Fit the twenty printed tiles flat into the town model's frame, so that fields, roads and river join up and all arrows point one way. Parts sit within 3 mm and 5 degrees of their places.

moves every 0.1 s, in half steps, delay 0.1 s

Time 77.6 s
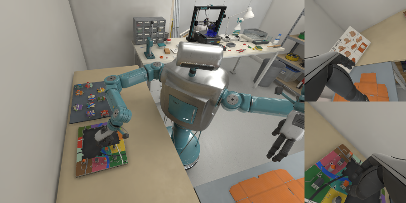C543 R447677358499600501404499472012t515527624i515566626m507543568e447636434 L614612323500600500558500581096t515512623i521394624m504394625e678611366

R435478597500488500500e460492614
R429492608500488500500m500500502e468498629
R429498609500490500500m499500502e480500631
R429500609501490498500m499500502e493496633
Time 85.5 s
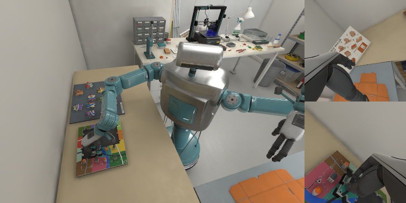C543 R433681350498600501404499472004t515533625i516558626m507544564e450637430 L613612323500600500558500581096t515512623i521394624m504394625e678611366

hold
hold
R500500500
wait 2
R500502500
R500506500
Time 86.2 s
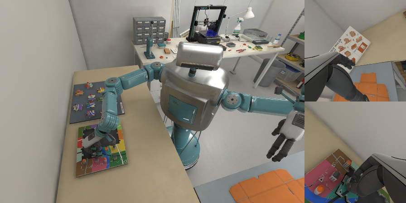C543 R433683350498600500404498472004t515533625i516558626m507544564e450639430 L613612323500600500558500581096t515512623i521394624m504394625e678611366

R500510500
R500512500
R498512499
R498512499
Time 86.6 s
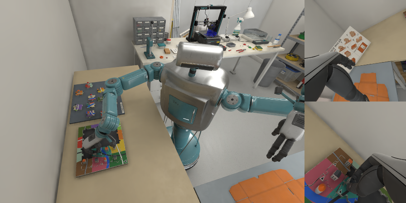C543 R433685350498600500404498472004t515533625i516558626m507544564e450639430 L613612323500600500558500581096t515512623i521394624m504394625e678611366

R500510500
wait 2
Rt500504499i501496499
R500504500t500499500i500499500
Ri500501500
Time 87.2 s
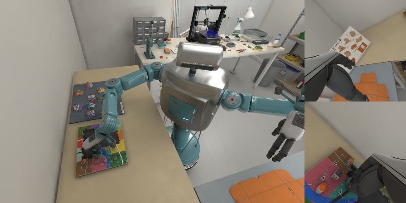C543 R433686350498600500404498472004t515532625i516558626m507544564e450640430 L613612323500600500558500581096t515512623i521394624m504394625e678611366

Rt500498500i500502500
R500500500t500498500i500502500
R500494500t500497500i499503500
R500474500t500494500i499507499m500499503
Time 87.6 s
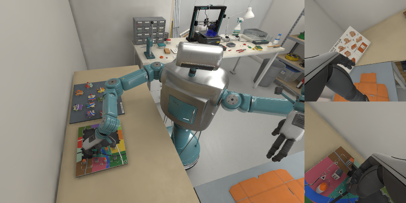C543 R433687350498600500404498472007t515530625i516560626m507544564e450640430 L613612323500600500558500581096t515512623i521394624m504394625e678611366

R500452504t500497500m500499505
R500434522t500499500m500500504e486464518
R496428547500502500500i500501500m500500502
R491448583t500501500m500500502
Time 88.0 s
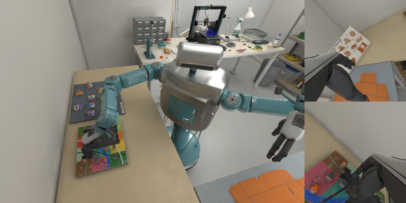C543 R433676353498600500404498472014t515526625i515567625m507544569e449636432 L614612323500600500558500581096t515512623i521394624m504394625e678611366

R491476610501502498500
R491492623501502498500m500500502
R491498628m500500502
R491502628501502498500m499500502e482496623
